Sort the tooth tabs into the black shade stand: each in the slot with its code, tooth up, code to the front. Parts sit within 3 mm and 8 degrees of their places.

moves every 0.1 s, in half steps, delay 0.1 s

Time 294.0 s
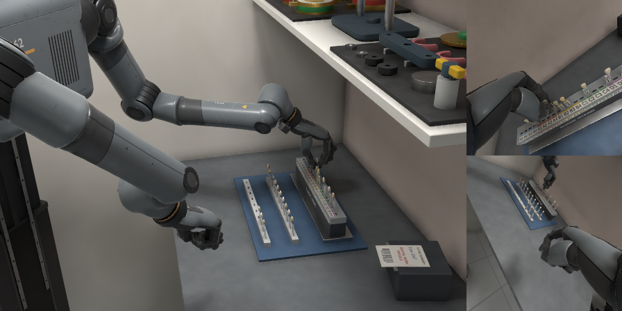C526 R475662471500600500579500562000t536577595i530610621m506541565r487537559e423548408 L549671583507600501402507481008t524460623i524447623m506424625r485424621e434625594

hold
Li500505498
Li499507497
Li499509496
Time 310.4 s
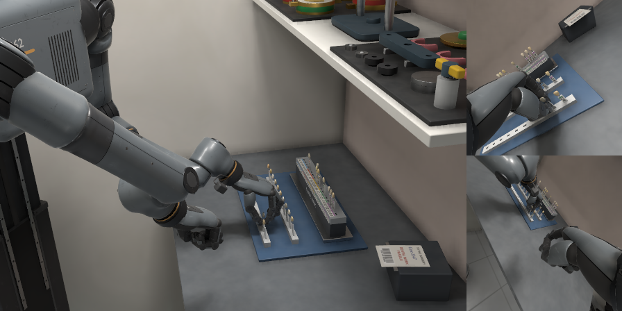C526 R475662471500600500579500562000t536577595i530610621m506541565r487537559e423548408 L510688542507600502402507480009t523459623i524444624m506424625r485424621e406631582

Lt503489497i499513495
Lt503486495i499513494
Lt503483493
Lt502484494
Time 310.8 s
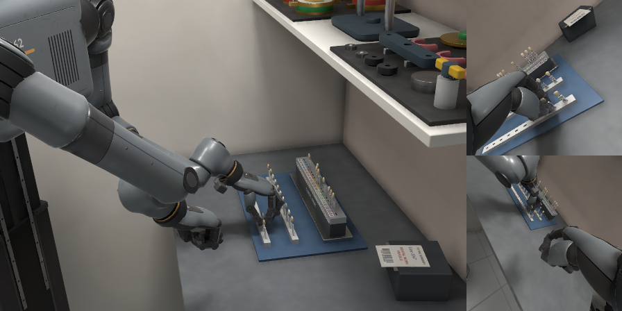C526 R475662471500600500579500562000t536577595i530610621m506541565r487537559e423548408 L510688542507600502402507480008t524459623i524446624m506424625r485424621e406631582

hold
hold
L500482500
L500458500
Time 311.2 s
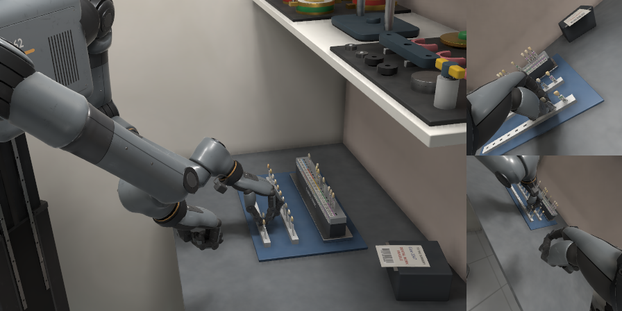C526 R475662471500600500579500562000t536577595i530610621m506541565r487537559e423548408 L510688542507600502402507480007t524458623i524445624m506424625r485424621e406631582

L498430502e498496513
L499412506
L509412525
L520428549
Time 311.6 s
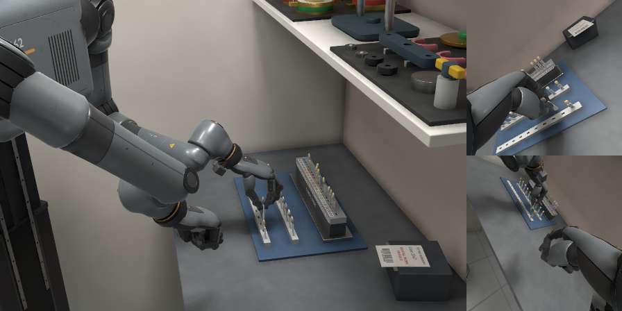C526 R475662471500600500579500562000t536577595i530610621m506541565r487537559e423548408 L510674543507600502402507480007t524458623i524444624m506424625r485424621e406631584

L531456573
L536484591
L540498598e512482549
L540500596e514482548
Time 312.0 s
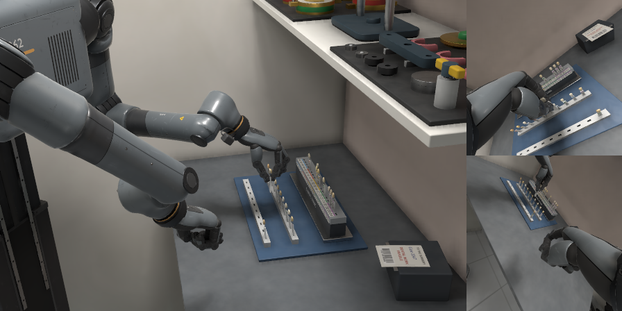C526 R475662471500600500579500562000t536577595i530610621m506541565r487537559e423548408 L516664557507600502402507480007t524458623i524444624m506424625r485424621e408629590

L537500595
L538500596
L538500596500500498500
L540500596
